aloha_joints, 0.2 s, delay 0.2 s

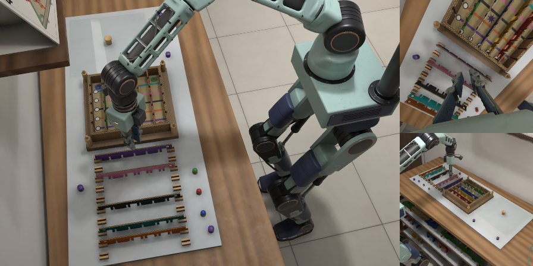R joints 15 57 37 75 -36 60 -110, 630 56 117, 0 -2 -100, -68 -73 2, 20. Torso joints 382. Base. Camera 602 793 1231, -12 -54 -83, -97 22 0
[0.267, 0.991, 0.641, 1.313, -0.636, 1.048, -1.917, 0.14, 0.382, 0.000, 0.000, 0.000]

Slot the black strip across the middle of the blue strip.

[0.073, 1.120, 0.715, 1.087, -0.718, 1.164, -2.265, 0.14, 0.382, 0.000, 0.000, 0.000]
